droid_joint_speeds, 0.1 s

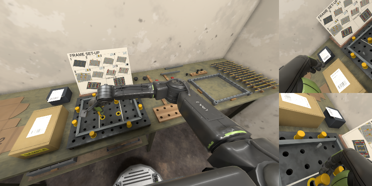R joints 80 3 -89 90 54 -62 46, 446 166 919, 0 0 -100, 67 74 0, 17, tips 14 30 124, 24 60 125, 6 63 125, -10 43 56, -22 42 51. L joints 74 107 -33 120 104 -87 20, 303 431 1178, 0 0 -100, -100 0 0, 96, tips 15 12 123, 21 -106 124, 4 -106 125, -13 -107 122, -28 -104 102. Torso joints 416. Base. Head -10 45. Camera 102 -11 1388, 70 -13 -71, -18 -98 0

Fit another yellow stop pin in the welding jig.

[0.00, -0.02, 0.00, -0.04, 0.04, 0.00, -0.04, 0.98, 0.000, 0.000, 0.000, 0.000, 0.000, 0.000, 0.000, 0.000, 0.000, 0.000, 0.000, 0.000, 0.000, 0.000, 0.000, 0.00, 0.00, -0.01, 0.00, 0.00, 0.00, -0.01, 0.00, 0.000, 0.000, 0.000, 0.000, 0.000, 0.000, 0.000, 0.000, 0.000, 0.000, 0.000, 0.000, 0.000, 0.000, 0.000, 0.000, 0.000, 0.000, 0.00, 0.00, 0.00]
